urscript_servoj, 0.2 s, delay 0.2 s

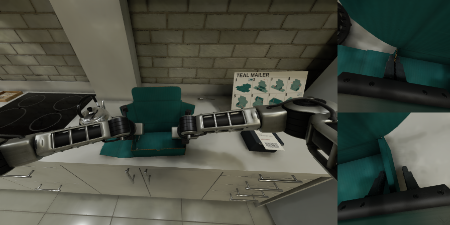R joints 78 25 -107 101 -132 69 89, 472 -68 847, 43 0 -90, 2 -100 1, 42. L joints 57 45 -81 112 -152 73 75, 495 164 876, 60 1 -80, 2 -100 0, 2. Torso joints 443. Base. Head 0 41. Camera 123 0 1324, 75 0 -66, 0 -100 0
servoj([1.3660, 0.4377, -1.8682, 1.7669, -2.3073, 1.2006, 1.5459]) # right
rq_move(158) # right
servoj([0.9939, 0.7772, -1.4127, 1.9502, -2.6600, 1.2728, 1.3004]) # left
rq_move(250) # left
set_torso([0.443])
set_base([0.000, 0.000, 0.0000])
set_head([0.0000, 0.7208])

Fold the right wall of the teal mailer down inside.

servoj([1.3829, 0.3138, -1.9536, 1.6940, -2.3225, 1.3621, 1.5603]) # right
servoj([0.9947, 0.7738, -1.4139, 1.9469, -2.6577, 1.2685, 1.2961]) # left
rq_move(255) # left
